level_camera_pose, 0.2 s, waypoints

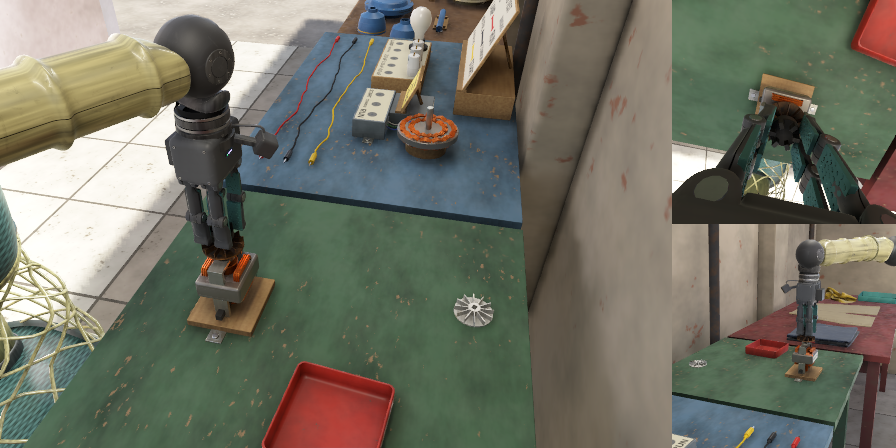R -157 452 562, -1 100 -1, -28 -1 -96, 31. Camera 1389, 0 63 78, 100 0 0
R461613391499600499472499404031

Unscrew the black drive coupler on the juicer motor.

R461613391499600499518500402023
